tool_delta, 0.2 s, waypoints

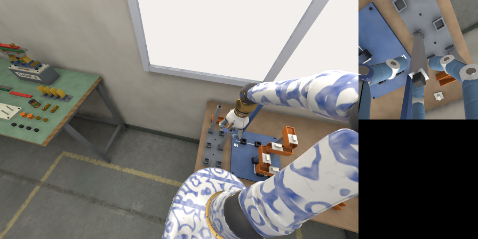R 246 600 346, 0 100 0, -27 0 96, 34, tips 0 -25 146, 22 12 147, -21 12 146. Base. Camera 814, 0 82 57, 100 0 0

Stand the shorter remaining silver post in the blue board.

R500500503500500500501t500500500i500500500m500500500 B500500500
